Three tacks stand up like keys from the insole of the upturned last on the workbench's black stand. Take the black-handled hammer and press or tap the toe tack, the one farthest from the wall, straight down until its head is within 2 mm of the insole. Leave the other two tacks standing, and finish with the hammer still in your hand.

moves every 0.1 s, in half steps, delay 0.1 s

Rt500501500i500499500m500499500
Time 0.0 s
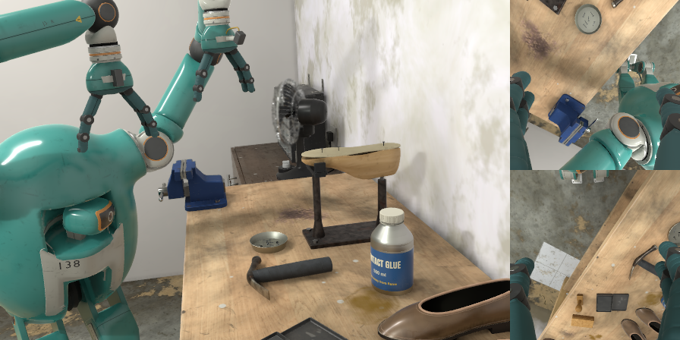C515 R426540488501600500576499565126t500425646i512574647m488574647e370501443 L478529537500600501424500435126t500575645i512426647m488426647e464507601

R508504499500498500500t500509500i500491500m500491500 L502498500500496500500
R518508500500494498500t500512500i500488500m500488500 L506496497498492498500
R534514499497490496500t500511500i500489500m500489500 L514494496496486499500
R548520498497486496500t500508499i500490499m500490499 L518490496496478499500
R562528498497482496500t500506500i500489500m500489500 L523486493496472497500
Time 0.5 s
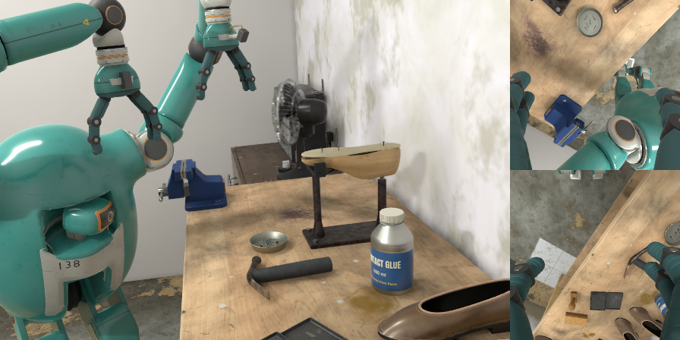C515 R433543488502600499572499570103t500439646i512559647m488559647e375503444 L480527537501600499431499428126t500575645i512426647m488426647e463506600

R572534498495480495500t500506500i500489500m500489500 L527484490494468497500
R578536497495478493500t500506500i500488500m500488500e547524522 L529482490492464497500
R578538497495476493500t500507500i500489500m500489500e543524522 L529482492491462495500
R578540497495474493500t500508500i500489500m500489500e543528522 L529482492493464495500e503496490
R576540498495476493500t500509500i500495500m500495500 L527482492493464495500e507498489
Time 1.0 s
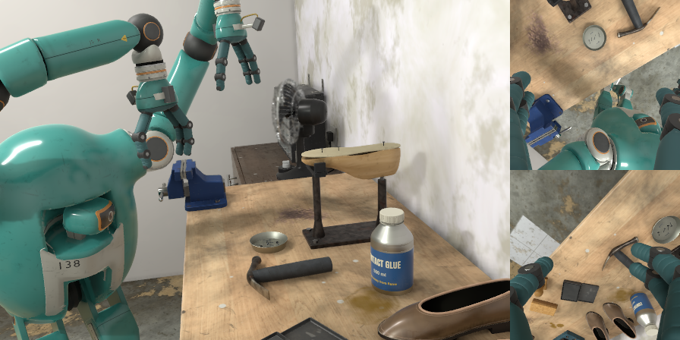C515 R453552487508600496555499583076t500449646i512542647m488542647e388510450 L488522534506600493458496410126t500575645i512426647m488426647e461503597

R576542496495476493500t500509500i500496500m500496500 L529484492492464497500
R576544498495476493500t500509500 L529482490491464495500e500494486
R574546498497476492500t500500499i500496500m500496500 L529482490493464495500e504496485
R572546496497474490500t500510499i500489499m500489499 L529484490494464497500
R570548497495474491500t500503500i500498500m500498500 L529484490492464497500e498492484
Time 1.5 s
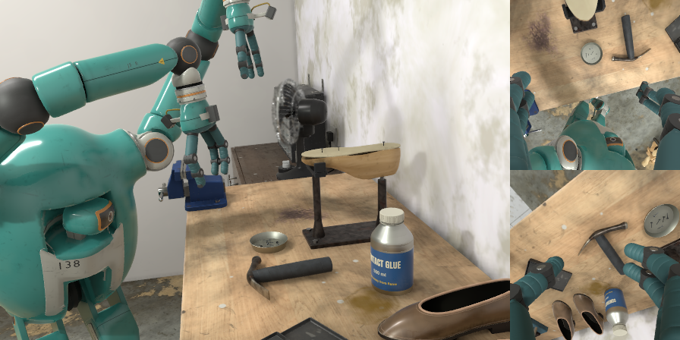C515 R474564486515599495535500594060t500458645i512535647m488535647e399520456 L496518532512599490490491401126t500575645i512426647m488426647e461501594

R568552497495476493500t500512499i500495499m500495499 L527482490491462495500e504496483
R566554499495476493500t500499500i500505500m500505500 L527482492493464495500e502494482
R564556497495474491500 L529482492493464495500e504494481
R560562498495474491500 L529482488491464495500e505496479
R556566498495474493500 L529484488492464497500e503494477
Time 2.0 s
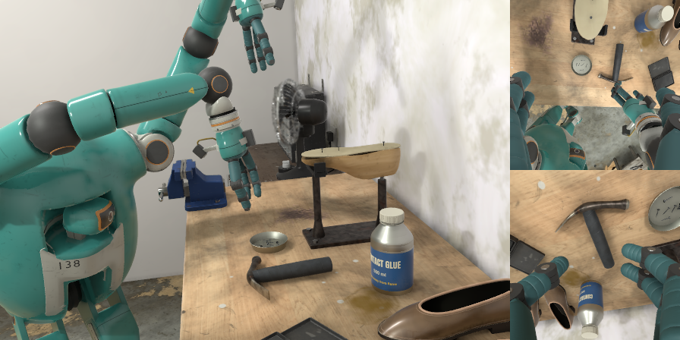C515 R492579485523597495512503599058t500462645i512537646m488537646e408532464 L504513529520597488523483404126t500575645i512426647m488426647e462500589

R548570500495474493500 L529484490494464497500e505496475
R542572498495474491500 L529482492493464495500e505496475
R530570498497478492500 L525484491493468495500e505498477
R518560500497482494500 L519486491494474497500e506498481
R510544501497488496500 L515492494496480499500e508500485
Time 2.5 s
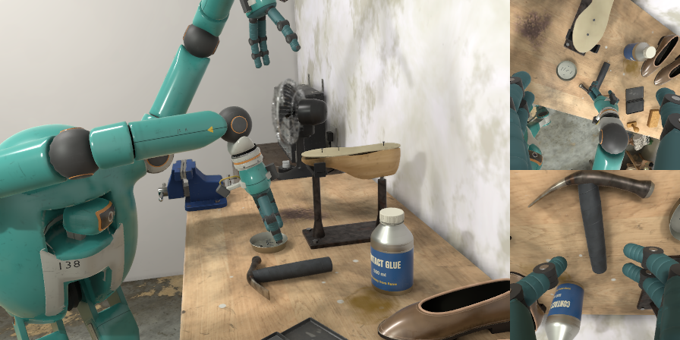C515 R502597484530595496491507599059t500461645i512537646m488537646e412545467 L511509527527596489550477417126t500575645i512426647m488426647e463499582

R504532501497492496500 L510494497498486498500e507502489
R500518500 L506496499498492498500
R498508498500498500500
R500500500 L500500500
hold
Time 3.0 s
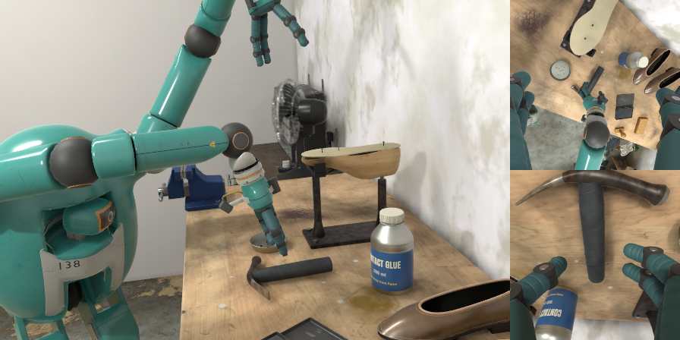C515 R502602484531595496487508599059t500461645i512537646m488537646e413547465 L512508526528595490556475421126t500575645i512426647m488426647e464499581

Rt500501500i500499500m500499500
R500508498t500505500i500495500m500495500
R501522494
R503538490t500501500i500499500m500499500
R503550492t500507499i500495499m500495499
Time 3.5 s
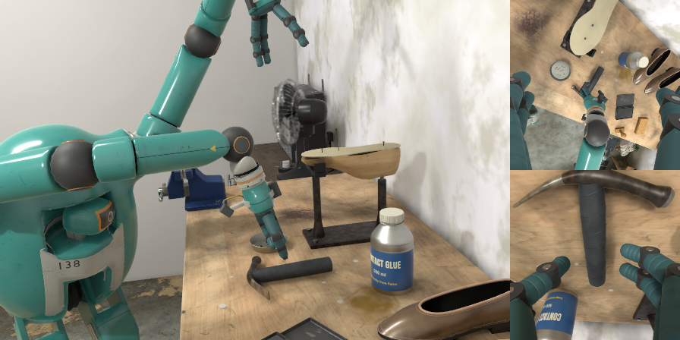C515 R502606483531595496487508599051t500465645i512534646m488534646e413549465 L512508526528595490556475421126t500575645i512426647m488426647e464499581

R501552496t500501500i500499500m500499500
R500546498500500498500t500506500i500495500m500495500
R500536498t500499501i500500501m500500501
R500524498
R500514500
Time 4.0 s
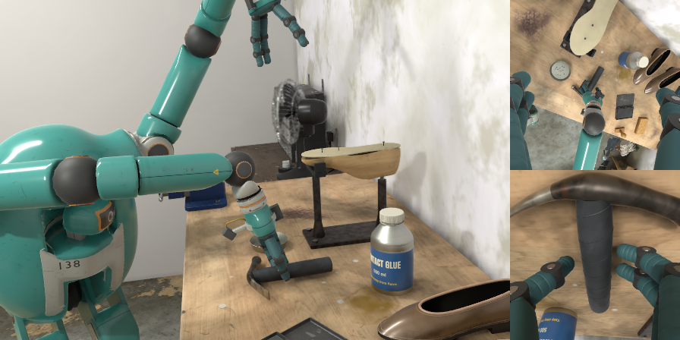C515 R503617482531595496487508599045t500468646i512531647m488531647e413555463 L512508526528595490556475421126t500575645i512426647m488426647e464499581

Ri500501500m500501500
R500506500i500502500
hold
Rt500501500i500501501m500499500
R498508500t500506500i500496501m500495500
R498512500
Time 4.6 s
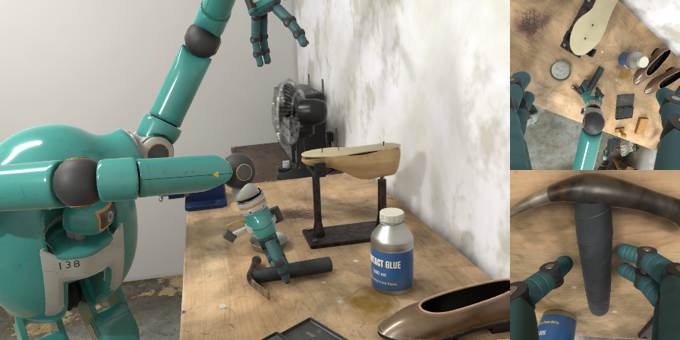C515 R503617482532595497487508599044t500469646i512530646m488531647e413556463 L512508526528595490556475421126t500575645i512426647m488426647e464499581

R498514498t500506500i500496501m500494500
Rt500506500i500496501m500494500
Rt500506500m500494500
Rt500501500m500494500
Ri500496501m500494500
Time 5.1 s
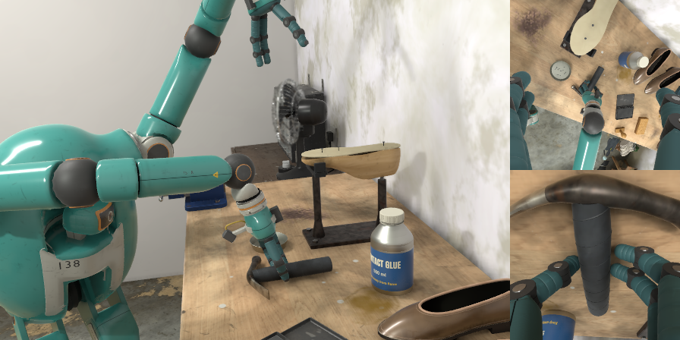C515 R502617483532595498487507599031t500477646i512528646m488523647e413556463 L512508526528595490556475421126t500575645i512426647m488426647e464499581

Rm500499500
hold
Rt500508498i500497500m500494498
Rt500519493i500489498m500485495
R499508494t500527488i500481494m500478491e500494502 L502500498500498500500
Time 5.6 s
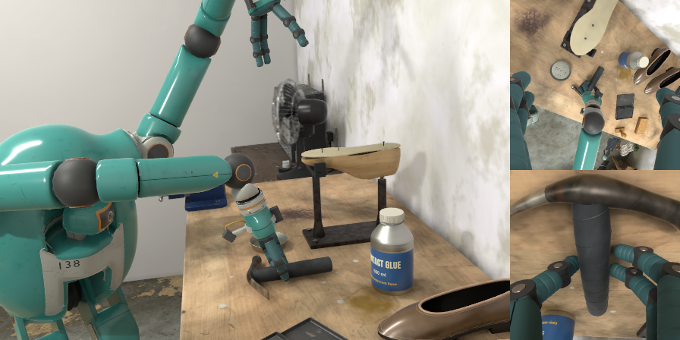C515 R502618483532595498487507599028t500478645i512526645m488522647e413556463 L512508526528595490556475421126t500575645i512426647m488426647e464499581

R499498494496498499500t500526488i500481495m500475490 L502502498500496500500
R500482498493494495500t500525488i500485496m500473490 L502502500500494500500
R502462500491492493500m500474490 L502504500498492498500
R503442504488490489500t500523490i500488497m500476491 L502506500498488498500
R503428508486486488500t500525488i500486495m500474489 L502508502498486498500
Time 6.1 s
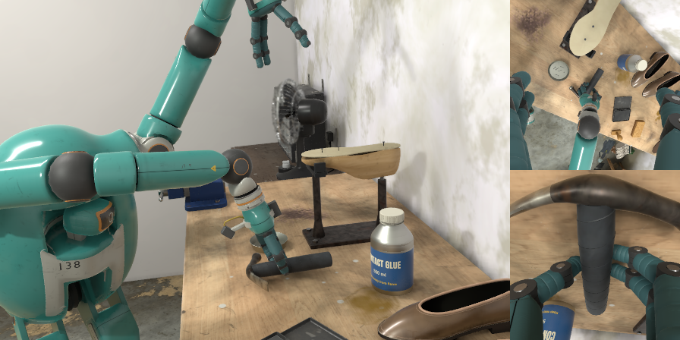C515 R503611482536593493482514597025t500480645i512522645m488522647e412550461 L513509526530595491561474425126t500575645i512426647m488426647e464500581

R504422512484482486500i500485495 L504510499498484498500
R506420513483478482500e487442496 L504514499496484499500
R508422517481476480500t500525489 L506514499496484499500
R511424519481478480500 L506514501496486499500
R511428523481478480500 L506518501498486500500
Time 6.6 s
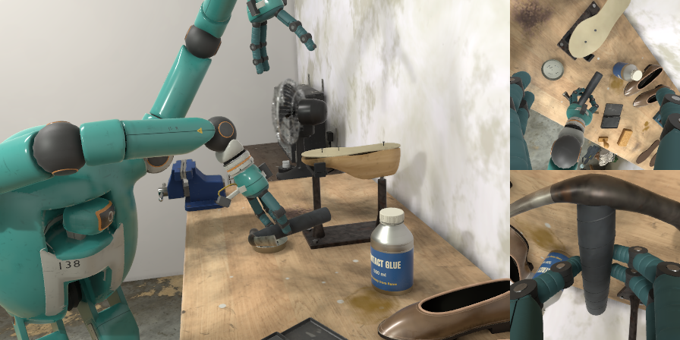C515 R505590486552584487468533589024t500480645i512522645m488522647e408537460 L514512526533594492570470435126t500575645i512426647m488426647e464500584

R511430523481478480500 L508518499498484500500
R511432523481476480500 L508520499498484498500
R511434523481476480500e489464508 L508522499498484498500
R513436524481478480500e487462512 L508524499496486499500
R513438524479478481500 L510526499496486499500
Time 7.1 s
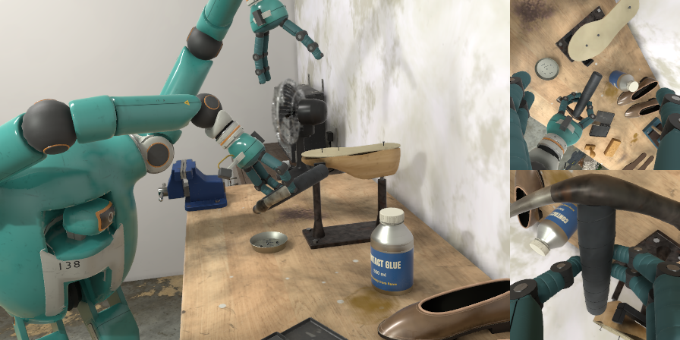C515 R509572493569571486459555573024t500480645i512522645m488522647e405527462 L517518526534594495578468447126t500575645i512426647m488426647e465501585

R513438524479476481500 L512530500496484499500
R514446526481476482500 L516536500498484498500
R516442526481478480500 L516536498498486498500
R516442526481478480500 L516538498498488498500
R514444528481476480500 L516540500498488498500
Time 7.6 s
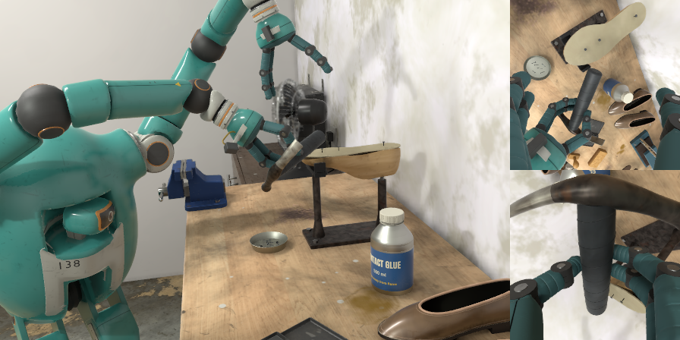C515 R513556500583555490457574551024t500480644i512522645m488522647e403521464 L521527526537593497584466458126t500575645i512426647m488426647e467503588

R514444528481476480500 L516540500498490498500
R516444528481476480500e493484509 L516542500498490500500
R516446526481478480500e493484511 L516542500498492500500
R513452524483480482500 L518542500498494500500
R511462519486484484500 L518540500498494498500
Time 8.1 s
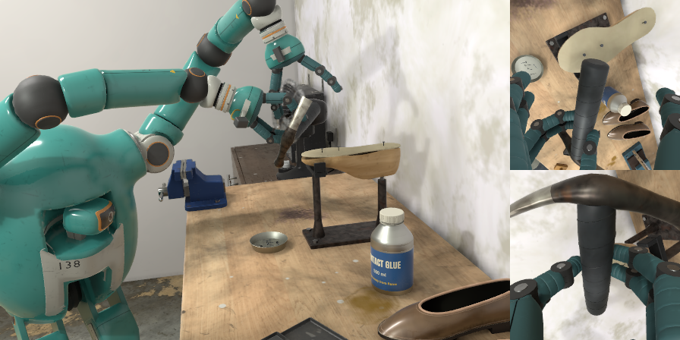C515 R517542507592539500462588528024t500480644i512522645m488522647e402518466 L525538526537593499587464466126t500575645i512426647m488426647e471507590

R510470515490488487500 L516538500
R506480511493490493500 L514536500500496500500
R503488506496494497500 L512532500e515514504
L510528499500498500500
R500498500 L508522499
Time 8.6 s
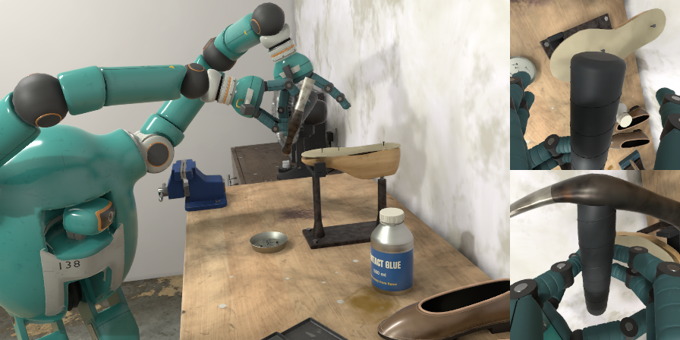C515 R519537510594533505466592520024t500480644i512522645m488522647e402518467 L529547526538593500588464469126t500575645i512426647m488426647e474510591

Rt500524490m500472489 L508516499
L504508499
hold
hold
hold
R500490498500496500500 L500500500
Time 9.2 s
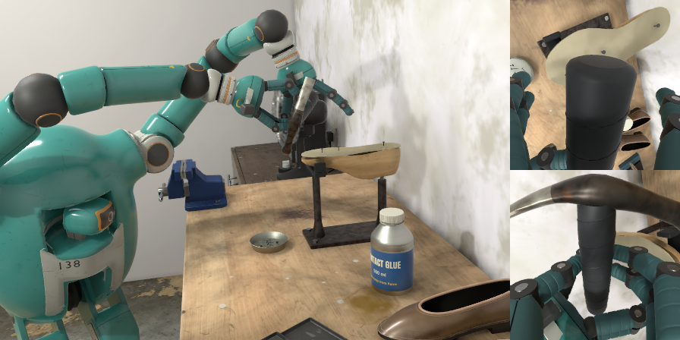C515 R519537510594533505466592520024t500480645i512522645m488522647e402518467 L530550526538593500588464470126t500575645i512426647m488426647e475511591

R499480496500492500500
R499476494500492498500
R499482494500494498500
R500490498
R500496500500498500500
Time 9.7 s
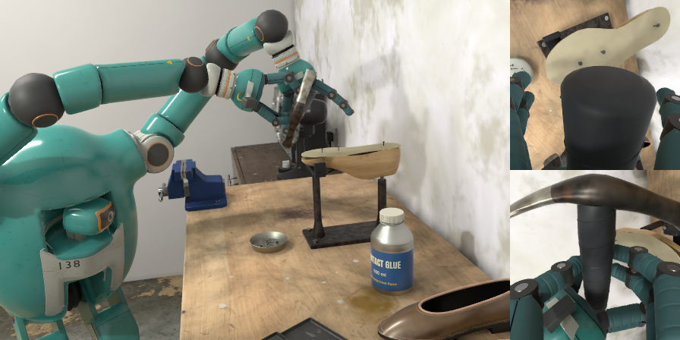C515 R519533509594533510466592518024t500480645i512522645m488522647e401517465 L530550526538593500588464469126t500575645i512426647m488426647e475511591

hold
hold
Lt500499500
Lt500482507i500508504m500508504
Lt500449511i500530510m500530510
Lt500420502i500552510m500552510
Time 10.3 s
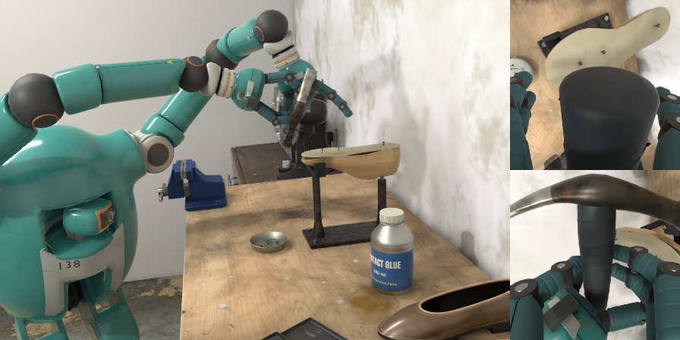C515 R519533509594533510466592517024t500480645i512522645m488522647e401517465 L530550526538593500588464469105t500556653i512434651m488434651e475511591

Lt500405478i500550506m500550506
Lt500433475
Lt500464480
Rt500523490i500483494m500471488 Lt500481487i500509499
Lt500485489i500540488m500540487
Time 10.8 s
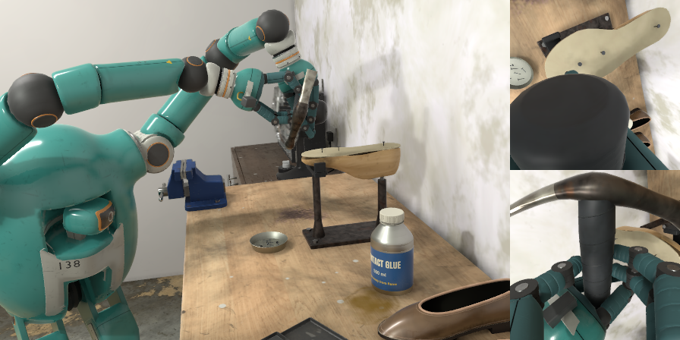C515 R519533509594533511466592517024t500481645i512523646m488522647e401517464 L530550526537593500588464470000t500479644i512474658m488475658e475511591

L496500501500500498500t500493492i500578433m500578432
Lt500504493i500558380m500557379
Lt500506490i500515372m500511371
L498498498t500504491i500481398m500478396
Lt500504494i500469434m500467432
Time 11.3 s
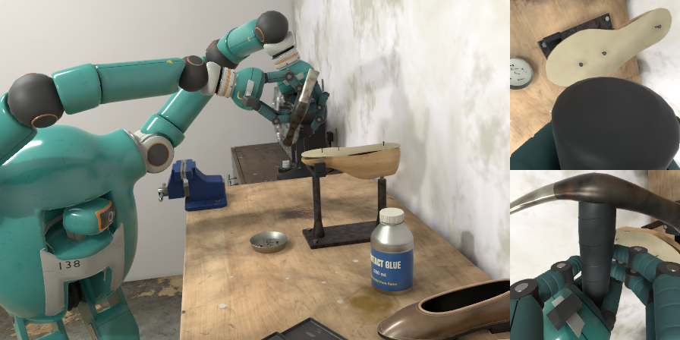C515 R519532509594533510466592518025t500479646i512521645m488520647e401517464 L530550526538592500588464470000t500494640i512536570m488536571e475511592

Rt500525488i500486494m500475489 Lt500502496i500466453m500465451
Lt500501496i500463453m500461451
Lt500500496i500461455m500461454
Lt500498495i500463455m500463454
Lt500499496
Lt500499496i500464455
Lt500499496
Lt500499496m500464454
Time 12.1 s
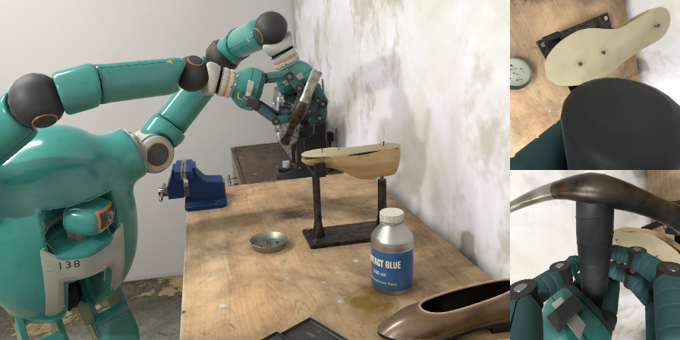C515 R519533509594533510466592518025t500478646i512520644m488520646e401517464 L530550526539592499588463470000t500490628i512532566m488532567e475512592

Lt500500497
hold
hold
Rt500527488i500487496m500476490
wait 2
Lt500488489
Lt500487487
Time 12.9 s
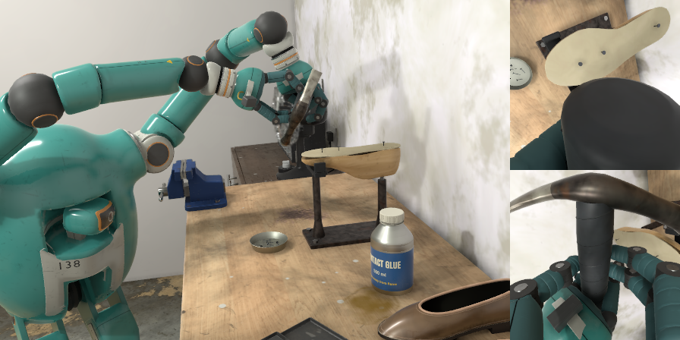C515 R519533509594533510466592518025t500478646i512521645m488520646e401517464 L530550526539592499588463470000t500486621i512532566m488532567e475512592

Lt500488488
Lt500492490
Lt500494491
Lt500494491
Lt500495491
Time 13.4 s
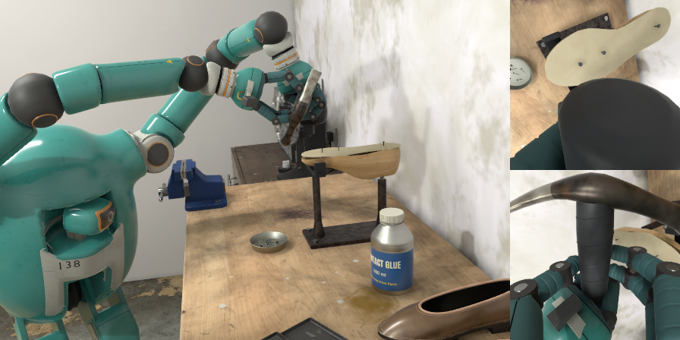C515 R519533509594533510466592518025t500478646i512521645m488520646e401517464 L530550526539592500588463470000t500479610i512531565m488531566e475512592

hold
hold
R500498500500500500500
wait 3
R500502500t500524489i500488496m500478491
R498502502t500511496i500495499m500490497
R498504502t500499500i500501500m500501500
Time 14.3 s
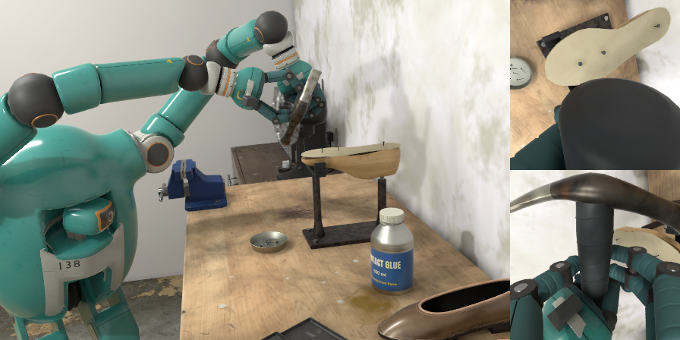C515 R519532509594533510466592518025t500478646i512521645m488520646e401517464 L530550526538592500588463470000t500478607i512531565m488531566e475511592

R498504502498498500500t500498500i500502500m500502500
Rt500498500i500503500m500503500
Rt500498500i500504500m500504500
R500500502t500491499i500510501m500510500
Rt500481499i500519501m500518500
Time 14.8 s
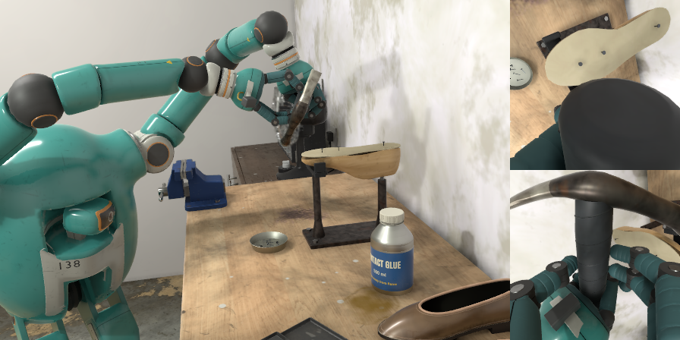C515 R519533509594533511465592517034t500473646i512525645m488524646e401517464 L530550526539592500588463470000t500478607i512531565m488531566e475511591

Rt500474498i500525501m500524500
Rt500478500i500524501m500523500
Rt500487500i500514500
Rm500508500
Rt500499500
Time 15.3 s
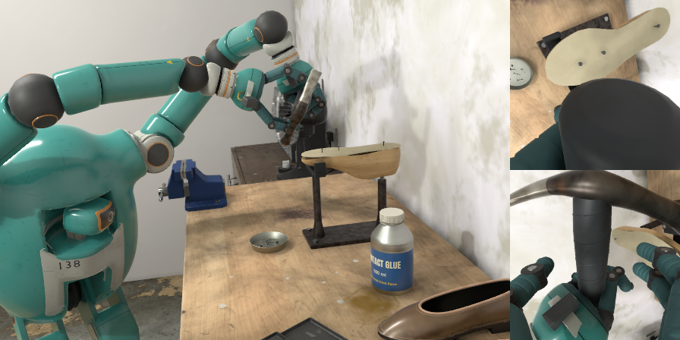C515 R519533509594533511465592517090t500445645i512553647m488552647e401517464 L530550526538592500588463470000t500478607i512531565m488531566e475511591

hold
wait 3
R496498499
R490498499
R478496501
R464492501502498500500
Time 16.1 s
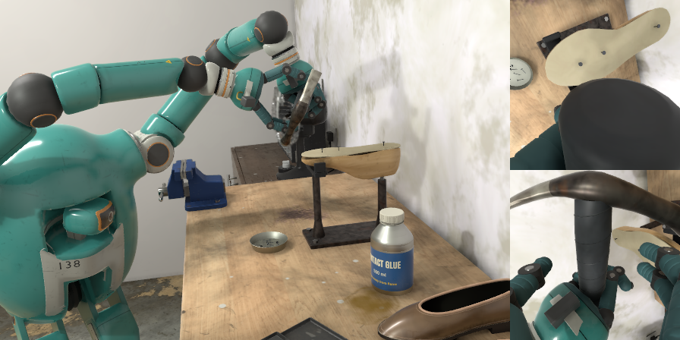C515 R518533509594533511465592518091t500445645i512554647m488554647e399516463 L530550526538592500588463470000t500478607i512531565m488531566e475511591

R449490499505496503500
R439494498507494505500
R441504500513490508500 L498496502498496498500
R452518500517484510500 L499496508496492497500
R474530500520482511500 L498494514495488493500
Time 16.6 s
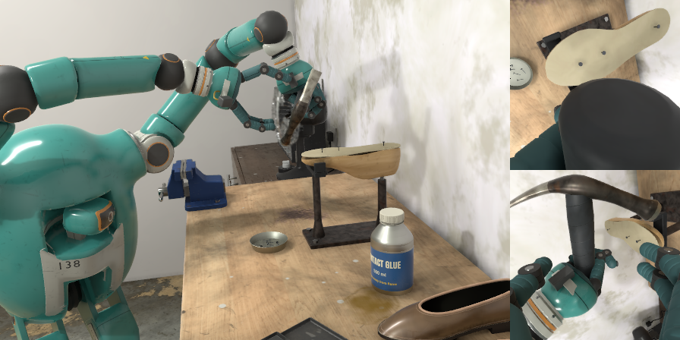C515 R504532509591536519461589522092t500445645i512554647m488554647e392514451 L530550526540592500588462472000t500478607i512531565m488531566e475511592

R496538501522482513500 L496494519494482489500
R510538501520484511500 L495492525492476485500
R514532500515486508500 L496494529489472481500
R512524500511490507500 L496494533489470479500
R510516501509492505500 L497498535491468479500
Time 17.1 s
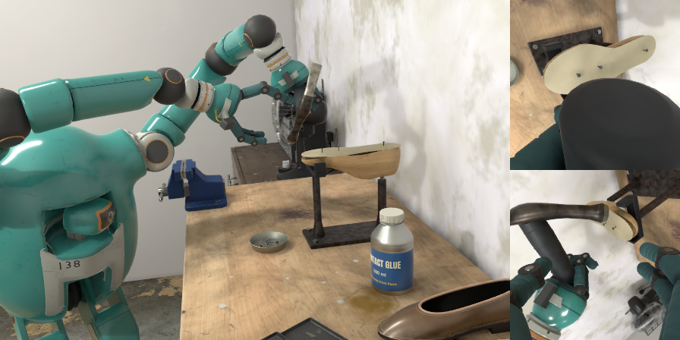C515 R504542510584539538449580530092t500445645i512554647m488554647e395524444 L530549532552585503585448492000t500478607i512531565m488531566e474515600

R506508499 L495498537491468479500
R502504500 L495500539491468481500
L495502541489470481500
L496506543489468479500
L496508543489468479500
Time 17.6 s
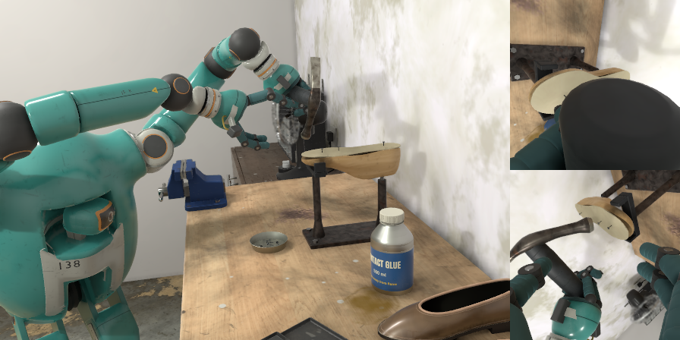C515 R505543510582540541447579531092t500445645i512554647m488554647e396526444 L529549543565574514572433520000t500478607i512531565m488531566e471517607

L496508545491468479500
L497510549491470481500
L495514553491470481500e474496520
L497516549492472483500e489508520
L497514539492476485500e492510515
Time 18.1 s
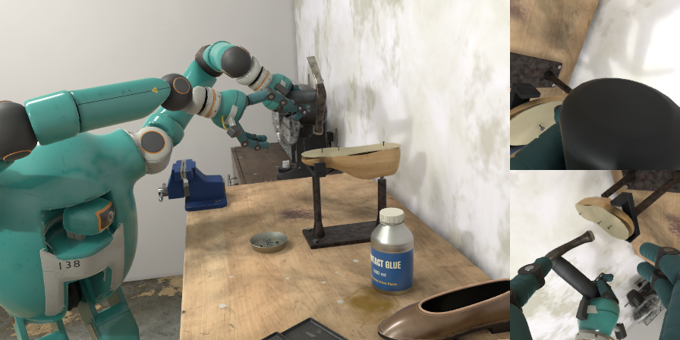C515 R505543510582540541447579531092t500445645i512554647m488554647e396526444 L528552556573562528549424542000t500478607i512531565m488531566e464516612

Re498494502 L498510529494484489500e491504509
L497506521495488493500e489498508
L498502512
hold
hold
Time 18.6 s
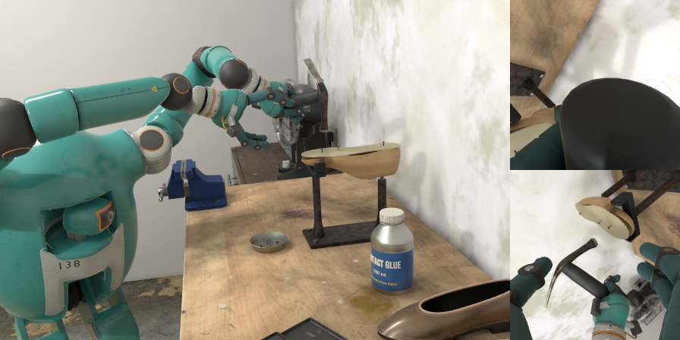C515 R505543510582540541447579531092t500445645i512554647m488554647e396525444 L528554562574557534537422550000t500478607i512531565m488531566e462516614

hold
L504474481483500496500
L507448465467500492500
L510432452457502492500
L506454457463502493500
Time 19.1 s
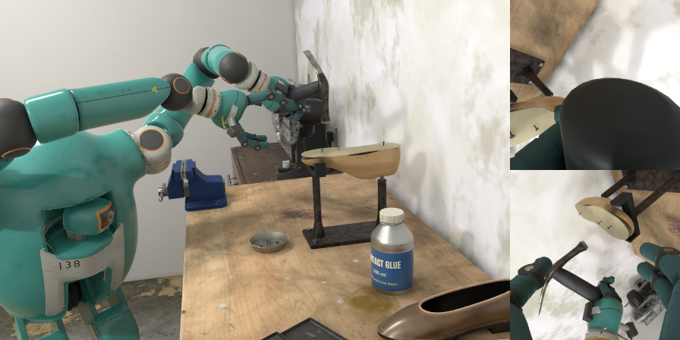C515 R505543510582540541447579531092t500445645i512554647m488554647e396525444 L529547557576559526534429561000t500478607i512531565m488531566e464518614

L486576498510502511500
L463702543560504528500
L479604527532502516500
L520380471460498485500
L520366469457498484500t500496493
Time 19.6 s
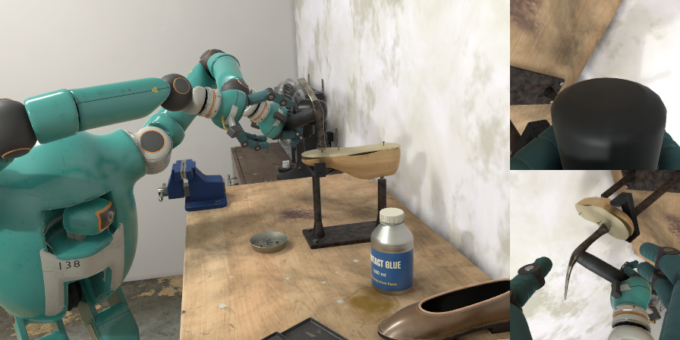C515 R505544510582540541446579531092t500445645i512554647m488554647e396525444 L527562557573562529540427556000t500478607i512531565m488531565e465518613

L484556518521502509500t500496493
L473660538552504523500
L504498497498500500500e502504502
L527336460447496479500e485506520
L503448492485498494500e495502507
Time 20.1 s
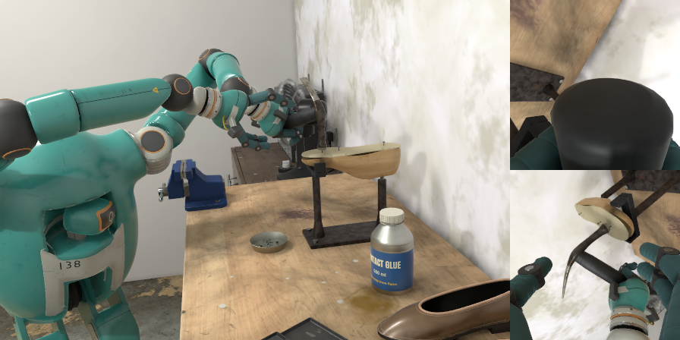C515 R506544510582540541446579531092t500445645i512554647m488554647e396525444 L528556555575561525537430561000t500477604i512531565m488531565e465518614

L471636536545504520500e518500481
L485602524532504514500
L507462491487500496500
L508428485477498493500
L501464494
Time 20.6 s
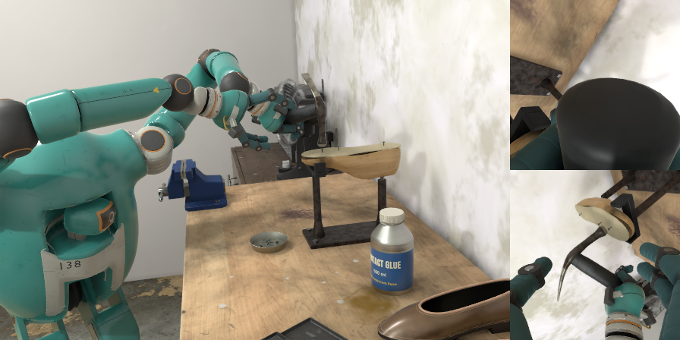C515 R505544510582540541447579531092t500445645i512554647m488554647e396525444 L527558556574562527539428558000t500477604i512531565m488531565e465518614

L502494498
hold
hold
hold
hold
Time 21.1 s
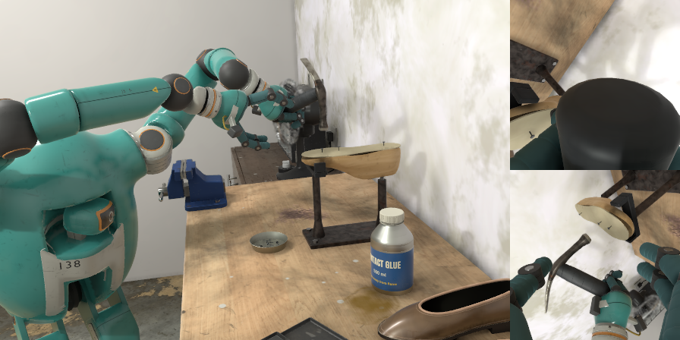C515 R505543510582540541447579531092t500445645i512554647m488554647e396525444 L527557556574562526539429559000t500477604i512531565m488531565e465518614

L498498500
hold
hold
hold
hold
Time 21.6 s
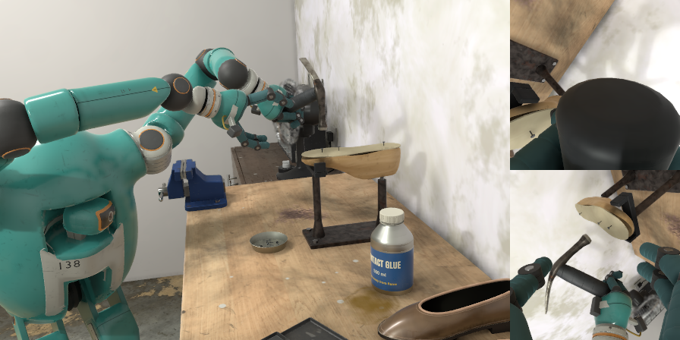C515 R505543510582540541447579531092t500445645i512554647m488554647e396525444 L527557556574562526539429559000t500477604i512531565m488531565e465518614

L505472493492498497500
L508444487485496496500
L510426485481496494500
L509448491
L489566520526500511500
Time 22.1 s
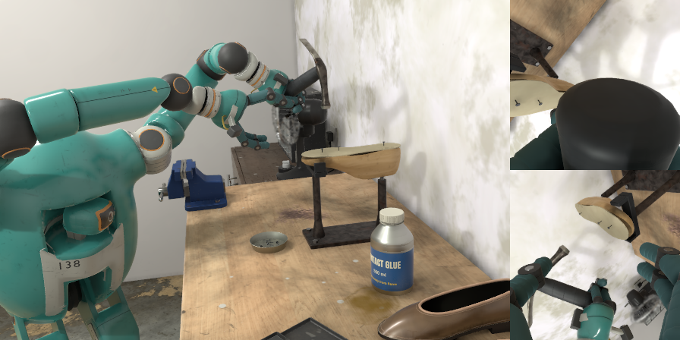C515 R505543510582540541447579531092t500445645i512554647m488554647e396525444 L529545554576562521535434567000t500477604i512531565m488531565e466518613

L466698549566504527500
L478622531539504517500
L517406476468498488500e486502514
L525350464451496484500e488506516
L495508507504500503500
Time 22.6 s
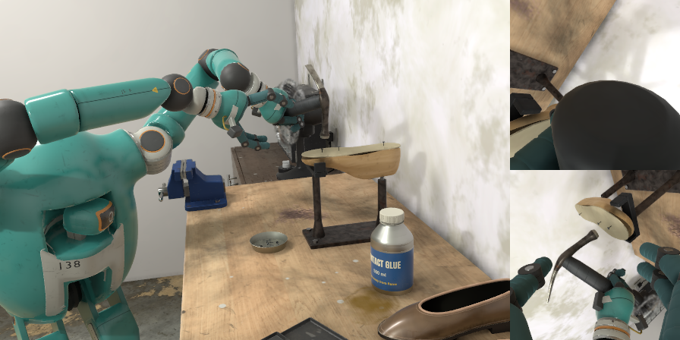C515 R505543510582540541447579531092t500445645i512554647m488554647e396525444 L528550555574563525537431563000t500477603i512531565m488531565e466518613

L469668542556504523500
L490562515521502509500
L525354462453498482500
L520380471464498485500
L481574523528502512500
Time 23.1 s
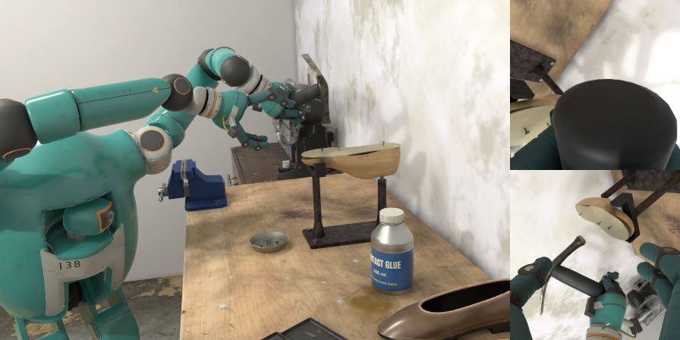C515 R505543510582540541447579531092t500445645i512554647m488554647e395525444 L528550555574562524537432563000t500477603i512531565m488531565e466518613

L471662542554504523500
L502496500498500500500e502504502
L527334458445496479500e486504518
L510428485481498492500e497502504
L475636536547502522500
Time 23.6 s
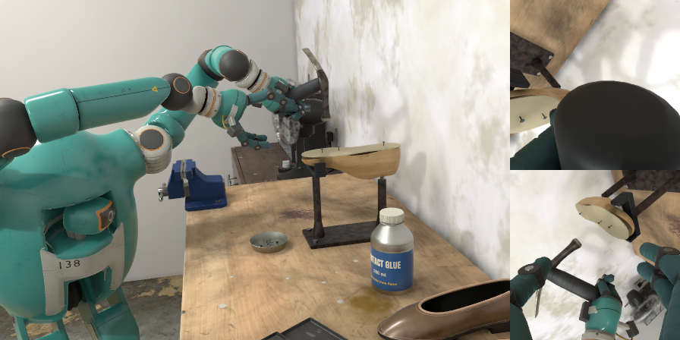C515 R505543510582539541447579531092t500445645i512554647m488554647e395525444 L528551556574563525537431562000t500477603i512531565m488531565e466518613

L480634533545502518500
L514428482476498489500
L523340463449496481500
L498484500498500500500
L471666542556504525500
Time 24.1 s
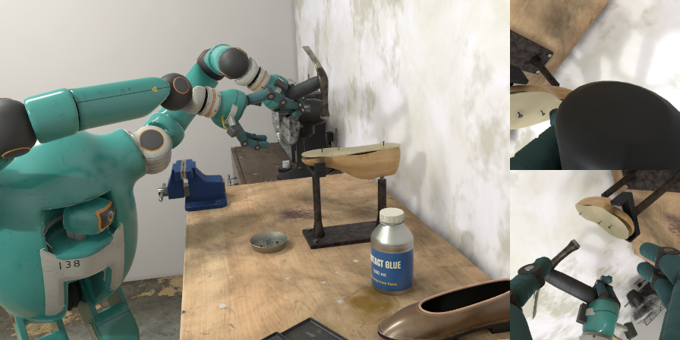C515 R504543510582539541447579531092t500445645i512554647m488554647e395525444 L527554556573563528538429560000t500477603i512531564m488531565e466518613

L489584520528502512500
L524370467457498482500e482502517
L520366469457498484500
L484552518519502509500
L471668542558504524500
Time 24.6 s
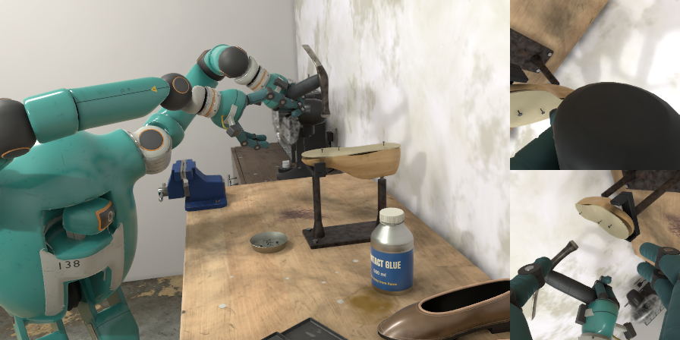C515 R504543510582539541447579531092t500445645i512554647m488554647e395525444 L526558557572563530540427556000t500477603i512531564m488531565e467518612

L499520504506500503500
L527338458447496479500
L512410482474498489500
L476618533541502519500
L477646535547504522500
